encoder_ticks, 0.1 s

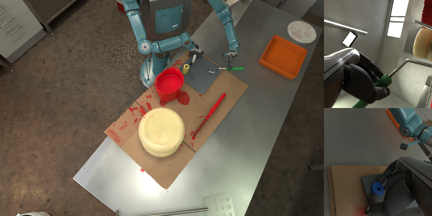R joints 51 2 -80 94 37 -62 16, 338 157 11, 0 1 -100, 33 94 0, 15, tips 17 25 106, 18 68 107, 6 44 75. L joints 24 44 -29 73 0 45 23, 582 280 135, 87 -41 -26, -1 52 -85, 16, tips 16 -28 124, 22 -59 125, 4 -60 125. Torso joints 369. Base. Camera 1071 -425 1160, -33 15 -93, 34 94 4
2633,2070,1132,3118,2473,1340,2233,15,17,25,106,18,68,107,6,44,75,2326,2548,1719,2880,2044,2564,2305,16,16,-28,124,22,-59,125,4,-60,125,369,0,0,2048

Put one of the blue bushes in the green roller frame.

2633,2070,1133,3118,2472,1339,2233,12,17,27,106,17,66,108,6,44,75,2326,2549,1719,2880,2044,2564,2304,1,17,-49,117,20,-46,119,5,-53,122,369,0,0,2048
